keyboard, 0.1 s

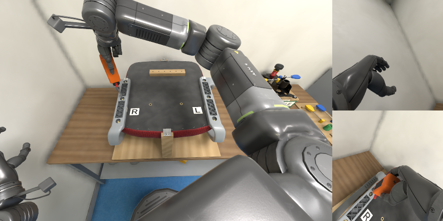R -210 274 445, -5 100 -3, -40 1 92, 36, tips 16 20 124, 24 71 125, 7 72 125, -10 43 56, -22 41 51. L -463 360 185, -39 29 87, 35 93 -15, 60, tips 15 -9 124, 21 -84 125, 4 -84 125, -13 -85 121, -28 -87 109. Base. Head -29 50. Camera 712, 0 77 64, 100 0 0

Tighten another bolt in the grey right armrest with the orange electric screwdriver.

R> x15 L> x1
